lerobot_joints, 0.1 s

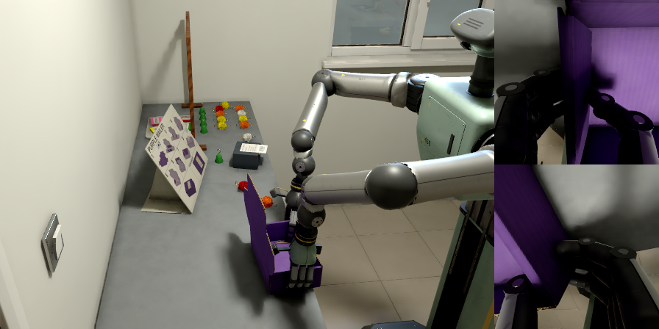R joints 85 46 -113 110 -49 -14 -104, 495 -160 28, 16 24 -96, -28 -92 -27, 6, tips 0 -24 149, 23 -10 130, 0 0 139, -23 -6 136. L joints 95 17 -123 95 -57 -5 -102, 536 88 40, 13 1 -99, 2 -100 0, 17, tips 0 19 144, 23 -19 146, 0 -17 146, -23 -15 146. Torso joints 766. Base. Camera 804 1051 981, -11 -86 -49, -99 12 1
{"right_j1.pos": 84.8, "right_j2.pos": 45.8, "right_j3.pos": -113.0, "right_j4.pos": 109.6, "right_j5.pos": -48.6, "right_j6.pos": -13.7, "right_j7.pos": -104.5, "right_grip.pos": 5, "right_thumb_x.pos": 0.0, "right_thumb_y.pos": -24.1, "right_thumb_z.pos": 148.9, "right_index_x.pos": 23.0, "right_index_y.pos": -10.2, "right_index_z.pos": 129.8, "right_middle_x.pos": 0.0, "right_middle_y.pos": -0.4, "right_middle_z.pos": 139.2, "right_ring_x.pos": -23.0, "right_ring_y.pos": -5.7, "right_ring_z.pos": 135.7, "left_j1.pos": 95.5, "left_j2.pos": 17.1, "left_j3.pos": -123.0, "left_j4.pos": 95.1, "left_j5.pos": -56.9, "left_j6.pos": -4.7, "left_j7.pos": -101.5, "left_grip.pos": 14, "left_thumb_x.pos": 0.0, "left_thumb_y.pos": 18.6, "left_thumb_z.pos": 143.6, "left_index_x.pos": 23.0, "left_index_y.pos": -18.5, "left_index_z.pos": 145.5, "left_middle_x.pos": 0.0, "left_middle_y.pos": -16.6, "left_middle_z.pos": 145.7, "left_ring_x.pos": -23.0, "left_ring_y.pos": -14.7, "left_ring_z.pos": 145.5, "t1.pos": 766.3, "forward.pos": 0.0, "left.pos": 0.0, "turn_left.pos": 0.0}

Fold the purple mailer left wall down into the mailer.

{"right_j1.pos": 84.6, "right_j2.pos": 45.9, "right_j3.pos": -113.2, "right_j4.pos": 109.2, "right_j5.pos": -48.7, "right_j6.pos": -13.8, "right_j7.pos": -104.3, "right_grip.pos": 0, "right_thumb_x.pos": 0.0, "right_thumb_y.pos": -9.0, "right_thumb_z.pos": 144.9, "right_index_x.pos": 23.0, "right_index_y.pos": -10.4, "right_index_z.pos": 129.8, "right_middle_x.pos": 0.0, "right_middle_y.pos": -8.1, "right_middle_z.pos": 135.4, "right_ring_x.pos": -23.0, "right_ring_y.pos": -5.8, "right_ring_z.pos": 135.7, "left_j1.pos": 95.4, "left_j2.pos": 17.3, "left_j3.pos": -123.5, "left_j4.pos": 94.8, "left_j5.pos": -57.2, "left_j6.pos": -4.9, "left_j7.pos": -101.9, "left_grip.pos": 1, "left_thumb_x.pos": 0.0, "left_thumb_y.pos": -3.4, "left_thumb_z.pos": 133.5, "left_index_x.pos": 23.0, "left_index_y.pos": -7.3, "left_index_z.pos": 141.4, "left_middle_x.pos": 0.0, "left_middle_y.pos": -7.0, "left_middle_z.pos": 142.4, "left_ring_x.pos": -23.0, "left_ring_y.pos": -7.1, "left_ring_z.pos": 142.6, "t1.pos": 766.1, "forward.pos": 0.0, "left.pos": 0.0, "turn_left.pos": 0.0}
